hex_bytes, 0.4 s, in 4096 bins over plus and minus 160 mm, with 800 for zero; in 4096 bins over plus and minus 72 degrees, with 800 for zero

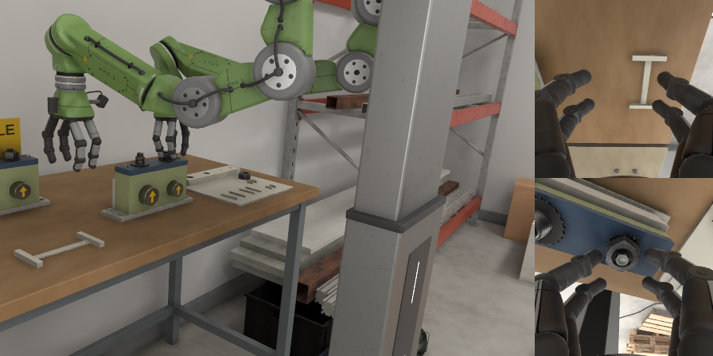R -229 283 1274, 9 100 -2, 23 0 97, 44, tips 18 -30 146, 18 30 146, -18 29 146, -18 -29 146. L -397 262 1022, 1 100 0, 82 -1 -57, 70, tips 18 43 146, 18 -43 146, -18 -43 146, -18 43 147. Base. Camera 426, 2 25 97, 100 -9 0

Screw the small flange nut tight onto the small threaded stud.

80F86D7F87BD8004F7A86800800800800800800800800800800800800800800800800800800720800800800800800800800800800800800800800800800
